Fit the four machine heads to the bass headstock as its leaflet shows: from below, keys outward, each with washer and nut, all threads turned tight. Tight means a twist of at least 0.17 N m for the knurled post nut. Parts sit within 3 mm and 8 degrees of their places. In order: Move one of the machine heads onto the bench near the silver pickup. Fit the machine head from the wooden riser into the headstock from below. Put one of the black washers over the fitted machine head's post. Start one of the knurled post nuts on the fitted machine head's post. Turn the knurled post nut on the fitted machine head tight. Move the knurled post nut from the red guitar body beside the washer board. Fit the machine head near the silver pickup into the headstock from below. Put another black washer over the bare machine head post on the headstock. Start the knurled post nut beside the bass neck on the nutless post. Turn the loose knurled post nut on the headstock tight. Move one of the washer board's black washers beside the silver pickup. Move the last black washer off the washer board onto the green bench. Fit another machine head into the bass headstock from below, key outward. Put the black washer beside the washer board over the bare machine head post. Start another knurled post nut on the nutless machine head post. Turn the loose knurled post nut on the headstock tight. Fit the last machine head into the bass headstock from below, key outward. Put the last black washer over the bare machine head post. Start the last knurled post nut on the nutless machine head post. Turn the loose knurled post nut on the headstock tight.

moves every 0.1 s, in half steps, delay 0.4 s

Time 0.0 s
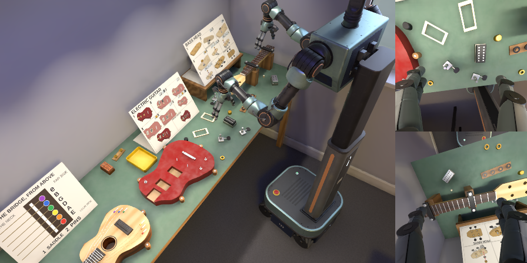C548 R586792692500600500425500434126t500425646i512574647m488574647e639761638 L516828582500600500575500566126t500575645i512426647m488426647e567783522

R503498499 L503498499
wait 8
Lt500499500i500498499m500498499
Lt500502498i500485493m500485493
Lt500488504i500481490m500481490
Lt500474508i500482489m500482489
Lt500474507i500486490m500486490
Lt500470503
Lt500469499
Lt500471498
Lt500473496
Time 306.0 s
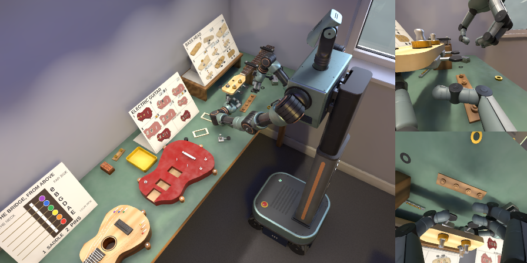C548 R567844641472596507490505401036t500473629i512526631m488526631e634827593 L545854633569505573572509431057t500472606i512397628m488400631e551811539

R550540474495504482500
R535526482497502489500
R523516487498502493500
R511506493499502496500
hold
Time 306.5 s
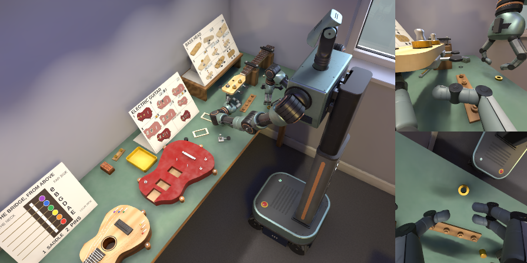C548 R587861632495600501488501401036t500473629i512526631m488526631e647828583 L545854633568505573572509431056t500472606i512397629m488400631e551811539

hold
hold
hold
hold
hold
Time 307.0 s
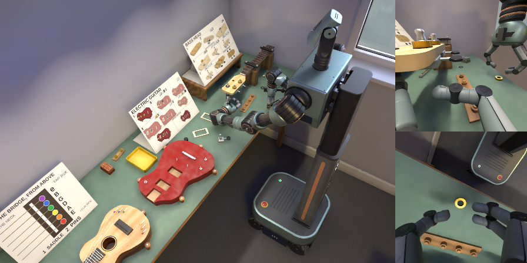C548 R591865630500600500487500401036t500473629i512526631m488526631e649828580 L545854633568505573572509431056t500472606i512397629m488400631e551811539

R503516499
R504532499
R504540499500498500500
R503536499
R503528497
R503518497
R501508498
hold
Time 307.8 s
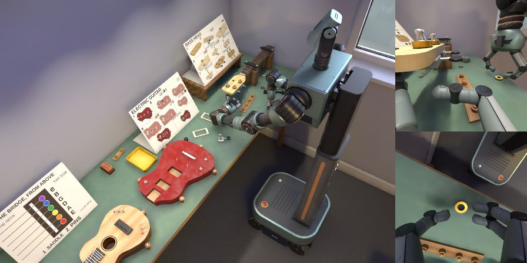C548 R591870630500600500488500401036t500473629i512526631m488526631e651828581 L545854633568505573572509431056t500472606i512397629m488400631e551811539

hold
Rt500505500i500495500m500495500
hold
Ri500495500m500495500
Rt500503500i500495500m500495500
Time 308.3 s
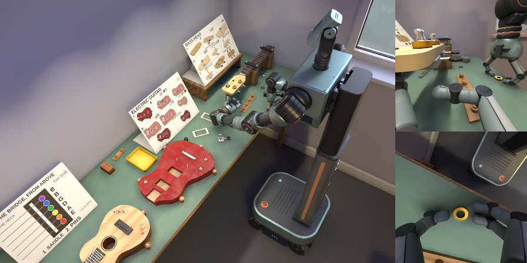C548 R591875630500600500488500401036t500473629i512526630m488526630e653828581 L545854633569505573572509431056t500472606i512397629m488400631e551811539

Ri500495500m500495500
Rt500502500i500495500m500495500
Rt500503500i500496500m500496500
Rt500504500i500496500m500496500
Rt500499500i500501500m500496500
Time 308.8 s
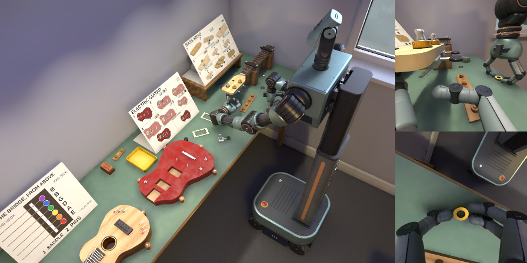C548 R591875630500600500488500401024t500478629i512519630m488519630e653828581 L545854633569505573572509431056t500472606i512397629m488400631e551811539

Rt500500499i500499500m500499500
Rt500502499i500498499m500499499
hold
R503494499
R503486499
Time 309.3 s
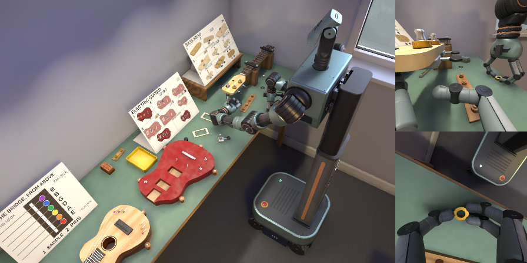C548 R591875630500600500488500401019t500480629i512516630m488514631e653828581 L545854633569505573572509431056t500472606i512397629m488400631e551811539

R501472498
R501460498
R501456498
R499462497
R496468501501500503500
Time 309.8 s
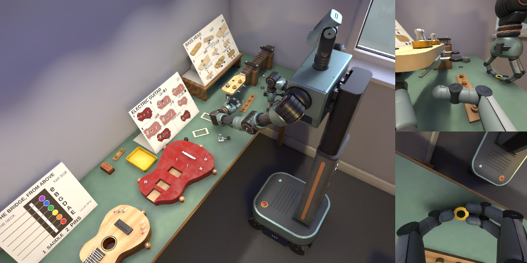C548 R591874630500600500488500401018t500480629i512515630m488515630e653828581 L545854633568505573572509431056t500472606i512397629m488400631e551811539

R491472510505498504500
R481472521508496507500
R464464533511496512500
R452454543515494518500
R440444554521490519500
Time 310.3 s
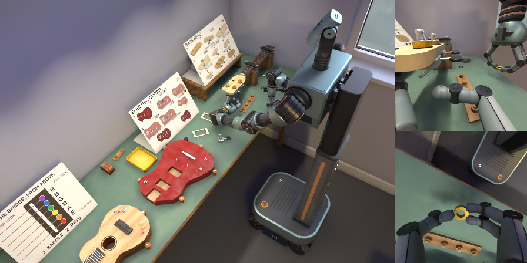C548 R591864631499600501488501401018t500480629i512515630m488515630e650828581 L545854633569505573572509431056t500472606i512397629m488400631e551811539

R432434560523488520500
R431430557521488519500
R432426556521488519500
R432424554520488517500
R426422552518488514500
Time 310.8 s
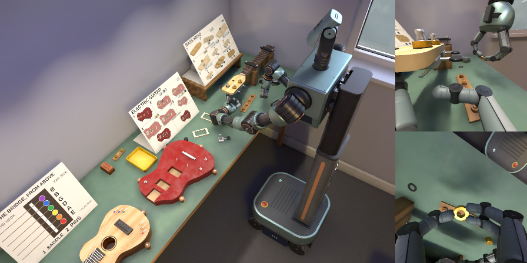C548 R578853643485598514494513401018t500480629i512515630m488515630e644829587 L545854633568505573572509431056t500472606i512397629m488400631e551811539

R424424547516486509500
R417426541513486506500
R413432535508486502500
R408442523501484496500
R412462505494484487500
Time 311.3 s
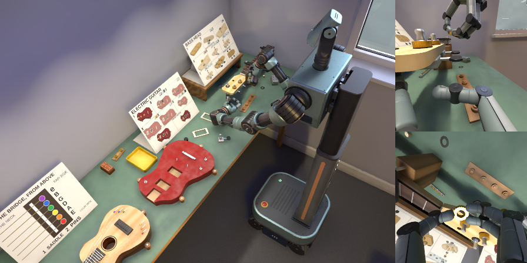C548 R558833658469591528502530405018t500480629i512516630m488515630e629826599 L545854633568505573572509431056t500472606i512397629m488400631e551811539

R418482486487486481500t500503499i500497499m500498499
R428502468482488477500
R444520452480490477500
R458534442479490474500t500503499m500497499
R471538440481492475500
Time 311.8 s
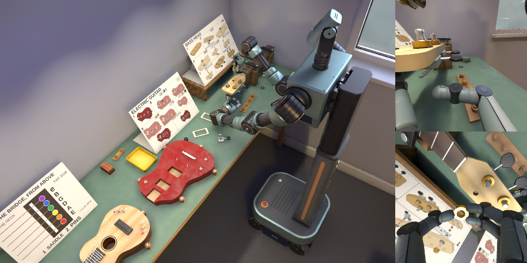C548 R534820665470592524517530406018t500480629i512515630m488515630e606813611 L545854633568505573572509431056t500472606i512397629m488400631e551811539

R484534446484494478500
R491528457488496484500m500498499
R497518472493498489500t500502499
R500510481496500494500
hold
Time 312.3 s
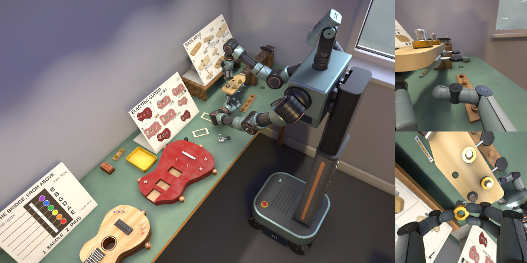C548 R522827652491599505529507405017t500481629i512515630m488514630e592800611 L545855633568505573572509431056t500472606i512397629m488400631e551811539

hold
hold
hold
hold
hold
hold
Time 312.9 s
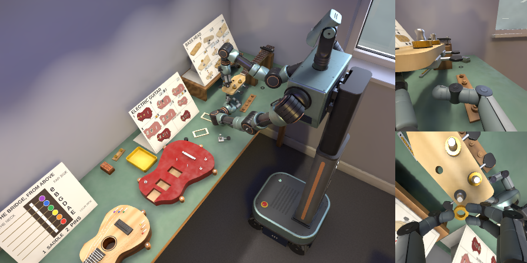C548 R521831646498600499530500405017t500480629i512515630m488514630e589797610 L545854633568505573572509431056t500472606i512397629m488400631e551811539

R514502502501500496500
R523506506504500495500
R523508506504500495500
R516506503
R510508501
R505510497
R503516497
R501518496
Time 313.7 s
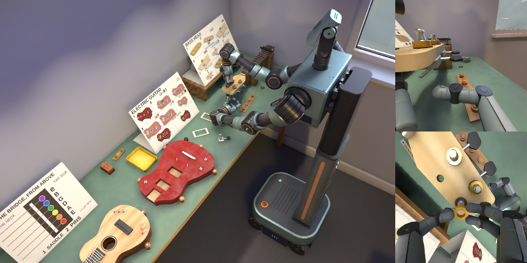C548 R525833648501600501530501405017t500480629i512515630m488514630e590799610 L545854633568505573572509431056t500472606i512397629m488400631e551811539

R503516499
R503510499
R503506499499500502500
R503504499
R503500499499500502500
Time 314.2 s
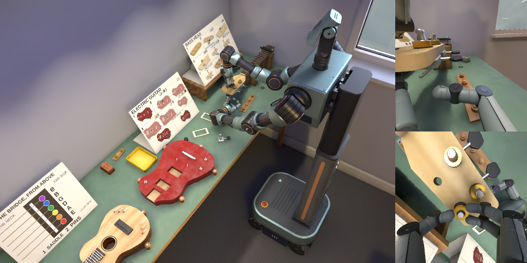C548 R525837648502600501530501405017t500480629i512515630m488514630e592801609 L545854633568505573572509431056t500472606i512397629m488400631e551811539

R503498499
Ri500498500
hold
R503498499500506500500
R503498499500540500500
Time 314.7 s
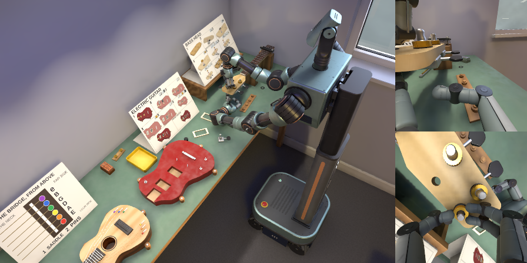C548 R525839648501600501531500405017t500480629i512515630m488514630e592801609 L545854633568505573572509431056t500472606i512397629m488400631e551811539

R503498499500578500500
R503498499500594500500
R503498499500598500500
R503498499502600501500
R503498499502598501500
R503500497499598502500
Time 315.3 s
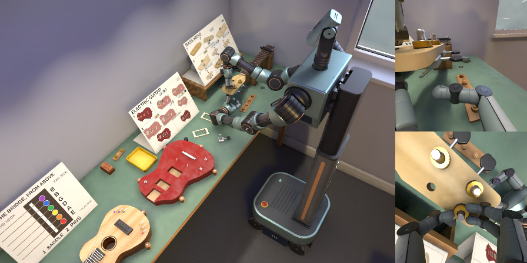C548 R525839648501600500502500400018t500480629i512515631m488515630e592801610 L545854633568505573572509431056t500472606i512397629m488400631e551811539

R503500499499598502500
R503498499500600500500
R503498497500594500500i500497498
R503498497500560500500t500503499
hold
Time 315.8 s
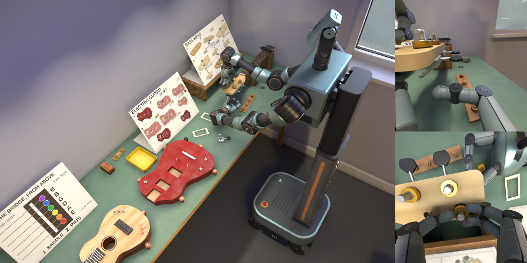C548 R525839648500600500424500436018t500480629i512515631m488515630e592801610 L545854633569505573572509431056t500472606i512397629m488400631e551811539

hold
hold
Rt500501500i500498500m500499500
R503496499502492501500t500499500i500499500m500499500
R503496499500454500500t500498500i500502500m500502500
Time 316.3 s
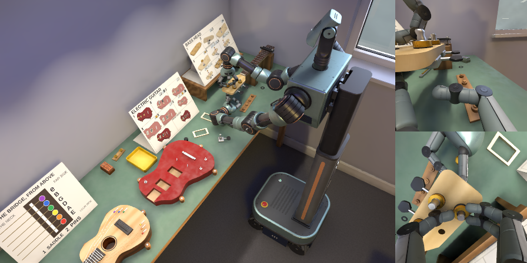C548 R525839648500600500400500493017t500481629i512515631m488515630e592801610 L545854633568505573572509431056t500472606i512397629m488400631e551811539

R503498497500412500500t500497500i500503500m500503500
R503498499500390500500t500497500i500504500m500504500
R501498498500384500500t500499500
R501496498500384500500m500502500
R503496497500382500500i500502500m500502500
R503494497500384500500m500502500
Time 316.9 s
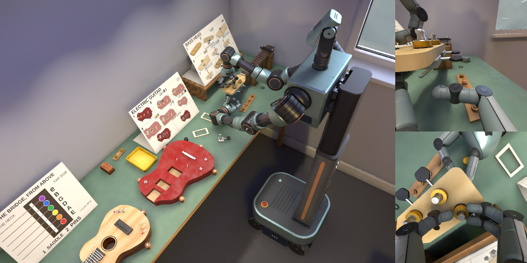C548 R525839648501600500408500462021t500479629i512517631m488516630e592801610 L545854633569505573572509431056t500472606i512397629m488400631e551811539

R503496497500384500500
R501496498500414500500
R503498499500458500500
hold
hold
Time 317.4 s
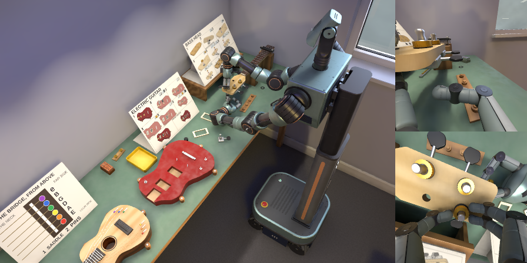C548 R525839648501600500489500401026t500477629i512521631m488520631e592801610 L545854633568505573572509431056t500472606i512397629m488400631e551811539

R501496496500500500500t500502500i500499499m500499500
R501496496500496500500t500506500i500494499m500495500
R503496499500494500500
R503498499500494500500i500495500m500495500
R503500497500504500500t500498500i500501500m500499500
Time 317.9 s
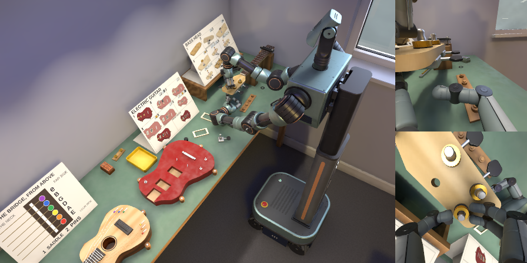C548 R525839648501600500527500404026t500478629i512521631m488521631e592801610 L545854633568505573572509431056t500472606i512397629m488400631e551811539

R503500497499540502500t500504497i500497498m500496498
R503500497502578501500t500511493i500492495m500492495
R503498499502596501500t500515491i500488494m500488493
R503498497500598500500
R503498497500598500500t500515492i500487494m500487494
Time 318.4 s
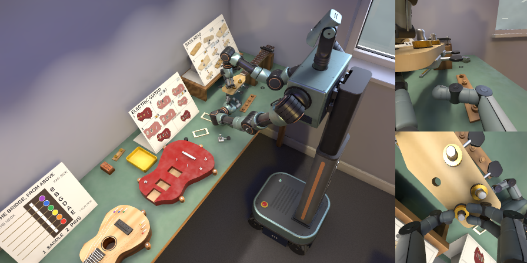C548 R525839648501600500526500403018t500481629i512516630m488516631e592801610 L545854633568505573572509431056t500472606i512397629m488400631e551811539

R501498498500600500500
R501498498500600500500t500514492m500488494
R503498499502598501500t500513492i500488494
R503500499502600501500t500513493m500489494
R503500499502594501500t500512494i500489495
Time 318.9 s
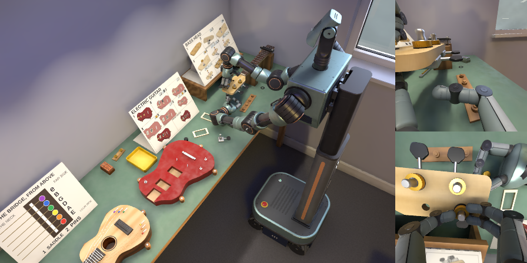C548 R525839648501600500443500418016t500483629i512516630m488515630e592801610 L545854633568505573572509431056t500472606i512397629m488400631e551811539

R503500499500560500500m500490495
Rt500511494i500490495
hold
hold
R503498499t500506498i500495498m500495498
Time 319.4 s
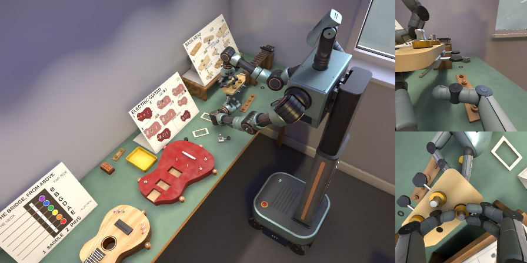C548 R525839648500600500401500489016t500482629i512516630m488515630e592801610 L545854633569505573572509431056t500472606i512397629m488400631e551811539

R503498499500492500500t500501500i500499500m500499500
R503498499500452500500t500498500i500501500m500502500
R503498499500410500500t500497500i500503500m500503500
R501498498500390500500t500496500i500504500m500505500
R501498496500384500500i500504500
R503496497500384500500m500503500
